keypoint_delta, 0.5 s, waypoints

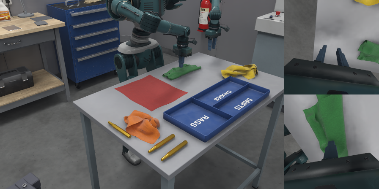R 226 621 1451, 0 100 2, 63 1 -78, 0. L 444 573 1623, 1 100 -1, -74 0 -67, 33. Base. Camera 665, -1 49 87, 100 2 0

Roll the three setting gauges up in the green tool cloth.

R499504500498500504504501497 L500500501500500498500500498 B500500500
